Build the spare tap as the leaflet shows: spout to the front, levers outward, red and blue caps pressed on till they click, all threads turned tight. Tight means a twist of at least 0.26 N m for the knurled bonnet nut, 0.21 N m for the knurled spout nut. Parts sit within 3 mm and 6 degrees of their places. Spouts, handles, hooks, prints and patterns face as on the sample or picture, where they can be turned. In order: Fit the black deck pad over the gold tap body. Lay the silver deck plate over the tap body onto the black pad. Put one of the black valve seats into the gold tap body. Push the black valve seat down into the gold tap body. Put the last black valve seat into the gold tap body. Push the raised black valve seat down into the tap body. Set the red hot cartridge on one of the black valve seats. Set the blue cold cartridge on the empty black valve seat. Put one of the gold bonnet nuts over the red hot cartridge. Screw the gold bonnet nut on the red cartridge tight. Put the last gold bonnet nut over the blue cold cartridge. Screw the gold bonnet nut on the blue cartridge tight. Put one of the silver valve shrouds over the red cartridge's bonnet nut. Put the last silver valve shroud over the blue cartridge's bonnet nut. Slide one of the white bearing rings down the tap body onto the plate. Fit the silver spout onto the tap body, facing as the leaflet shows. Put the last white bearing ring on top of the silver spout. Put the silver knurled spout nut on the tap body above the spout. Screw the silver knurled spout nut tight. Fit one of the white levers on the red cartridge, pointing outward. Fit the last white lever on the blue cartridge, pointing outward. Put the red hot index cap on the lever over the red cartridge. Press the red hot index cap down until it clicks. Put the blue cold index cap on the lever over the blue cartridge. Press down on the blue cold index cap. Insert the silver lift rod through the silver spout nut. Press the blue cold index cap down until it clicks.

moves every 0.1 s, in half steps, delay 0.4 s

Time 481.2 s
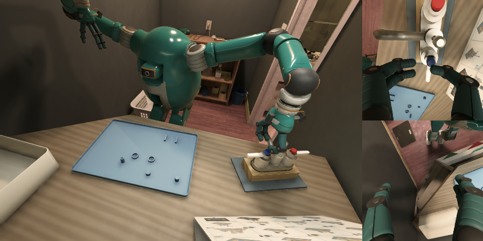C538 R397562468501600499583498444126t500425646i512574647m488574647e355535522 L583604346500600500511500401025t500522629i512480630m488480630e598537420

hold
L503510501
L503520501
L502520499e502508496
L500514500
L500512500
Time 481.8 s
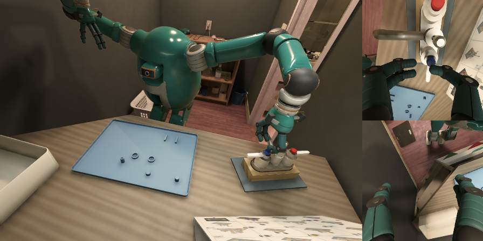C538 R397563468501600499583498444126t500425646i512574647m488574647e355535522 L583604346500600499511499401023t500521629i512481630m488481630e598537420

L501516502
L501518502t500501502
L499520503t500502504
L499522503
L500524504
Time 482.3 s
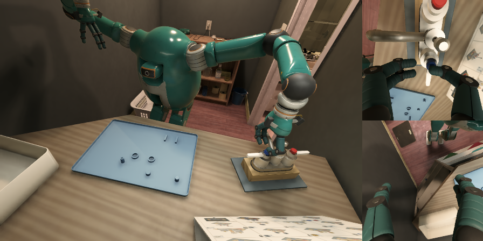C538 R397563468501600499583498444126t500425646i512574647m488574647e356535522 L583607346500600498511498401022t500519627i512481630m488481630e598538419

L500526504t500503506
L500526504t500504507
L500526504t500504508
Lt500505509
Lt500506509
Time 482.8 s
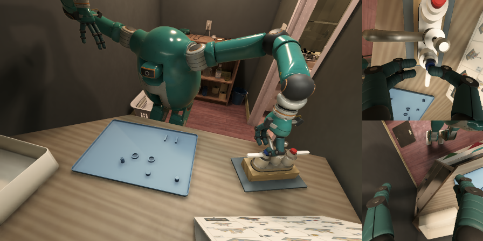C538 R396563468501600499583498444126t500425646i512574647m488574647e356535522 L583608345500600497511497401021t500518625i512481630m488481630e598537420

Lt500507510
Lt500507510
L500528504t500508510
L500530504t500508511
Lt500509511
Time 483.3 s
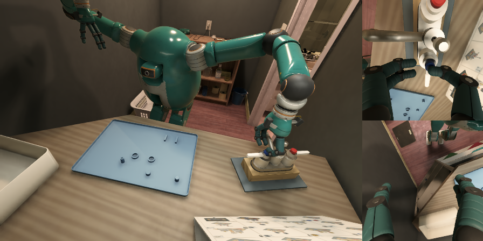C538 R396563468501600499583498444126t500425646i512574647m488574647e355535522 L583608345500600497511497401020t500518625i512481630m488481630e598537420

hold
L500532504t500510511
Lt500511511
L500530504t500511511
L500514504t500511511
L499494503t500517511i500495500m500495500
L500474493507500500500t500517509
L503458482t500516506
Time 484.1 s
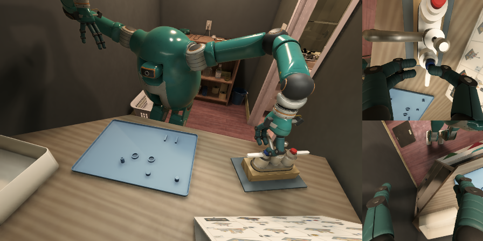C538 R396563468501600499583498444126t500425646i512574647m488574647e356535522 L583607345500600496511496401021t500518627i512481630m488481630e598537420

L501458480t500501497
L501470483t500492493
L501486487t500490492
hold
hold
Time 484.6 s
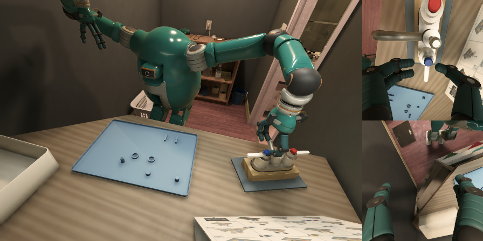C538 R397562468501600499583498444126t500425646i512574647m488574647e355535522 L584602344500600499511499401041t500535638i512477630m488477630e597537418

hold
hold
hold
hold
L502502499
hold
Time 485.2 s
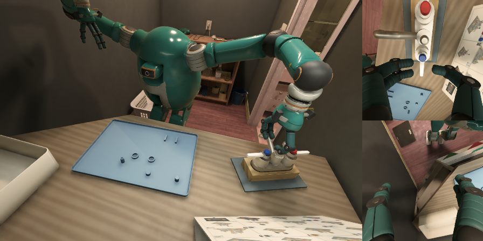C538 R397562468501600499583498444126t500425646i512574647m488574647e356535522 L584597342500600500511500401033t500526630i512476630m488476630e596538416

L500502500
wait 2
L500482500t500505500i500494500m500495500
L501462502t500510504i500486508m500486508
L503444505t500513511i500482515m500482515
L509436511t500513513e503502505
L527440530e511500524
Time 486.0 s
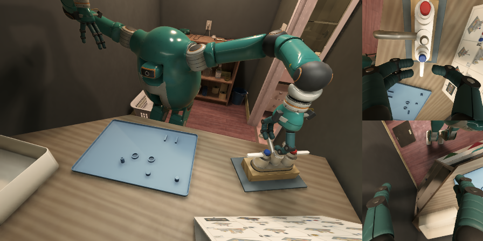C538 R397562468501600499583498444126t500425646i512574647m488574647e356535522 L584598342500600500511500401033t500526630i512476630m488476630e596538416

L540452548e516494544
L546466554e518492550
L540478548
L531490537t500501500
L522494526t500501500
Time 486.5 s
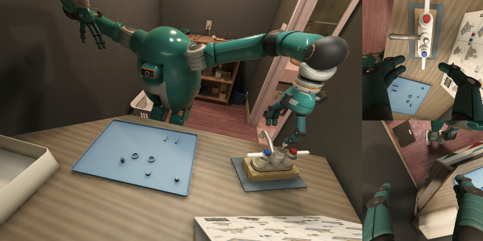C538 R397563468501600499583498444126t500425646i512574647m488574647e355535522 L587583345500600500511500401068t500542643i512457645m488457645e597537418

L511496514
hold
hold
hold
hold
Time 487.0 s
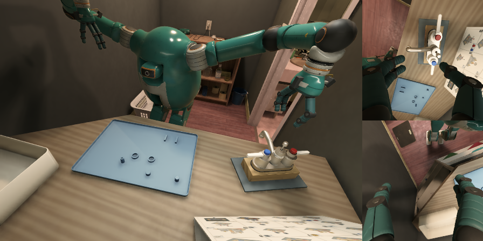C538 R397563468501600499583498444126t500425646i512574647m488574647e356535522 L596578356500600500511500401070t500544644i512457645m488457645e601535430

hold
hold
hold
hold
hold
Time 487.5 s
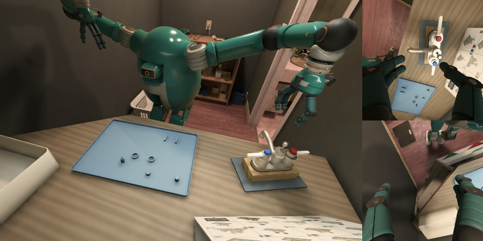C538 R397562468501600499583498444126t500425646i512574647m488574647e356535522 L597577357500600500511500401070t500544644i512457645m488457645e601535430

hold
hold
hold
hold
hold
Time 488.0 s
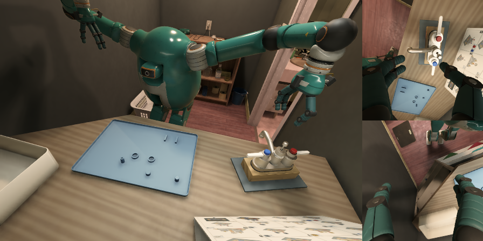C538 R397562468501600499583498444126t500425646i512574647m488574647e356535522 L597577357500600500511500401070t500544644i512457645m488457645e601535430

done
